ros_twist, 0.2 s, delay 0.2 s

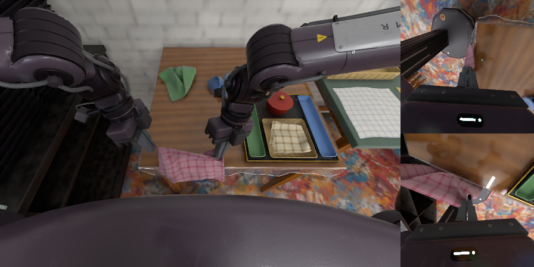R 301 -55 826, -30 18 -94, 37 -88 -29, 2. L 309 139 852, -22 -26 -94, 97 -4 -22, 2. Base. Head 0 60. Camera 121 1 1249, 50 0 -87, 0 -100 0

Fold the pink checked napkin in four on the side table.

right_twist: {linear: {x: 0.097, y: 0.003, z: -0.040}, angular: {x: -0.01, y: -0.10, z: -0.01}}
right_gripper: {position: 0.004}
left_twist: {linear: {x: 0.102, y: -0.002, z: -0.048}, angular: {x: -0.03, y: -0.09, z: 0.02}}
left_gripper: {position: 0.003}
cmd_vel: {linear: {x: 0.000, y: 0.000}, angular: {z: 0.00}}
head: {pan: 0.00, tilt: 0.00}
